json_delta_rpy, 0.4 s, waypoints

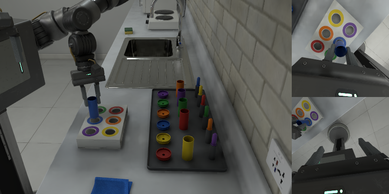R 296 -113 342, 0 0 -100, 0 -100 0, 110. L 396 121 125, 15 -14 -98, -71 -71 0, 34. Base. Camera 909 -556 606, -35 80 -49, 92 40 -2

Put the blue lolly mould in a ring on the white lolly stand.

{"left": {"position": {"x": -0.3, "y": -0.2, "z": -6.8}, "rotation": {"roll": 0.0, "pitch": 0.2, "yaw": 0.0}, "grip": 0.28}, "base": {"forward": -0.1, "left": 0.0, "turn_left": 0.0}}
